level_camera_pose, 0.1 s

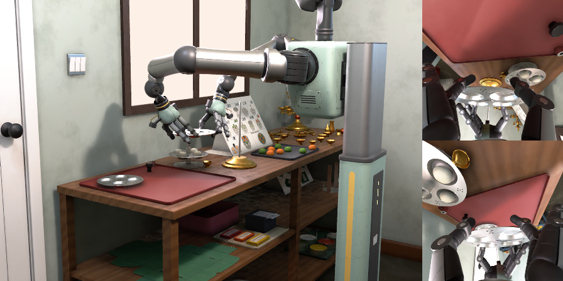R -15 361 2240, -34 88 -32, 66 -2 -75, 65, tips 0 -42 145, 23 100 131, 0 40 147, -23 100 131. L -133 362 2135, 37 88 30, -66 2 76, 64, tips 0 43 145, 23 -100 132, 0 -39 146, -23 -98 133. Base. Camera 532, 0 17 98, 100 0 0
R496590810466588468566498425065t500500500i500500500m500500500r500500500 L467591784537588530434502576064t500500500i500500500m500500500r500500500 B500500500

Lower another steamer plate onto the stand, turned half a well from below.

R493587820469588465571498430063i500501499m500499500r500501499 L466587792535588533429502571062t500499500i500499499m500501500r500498498
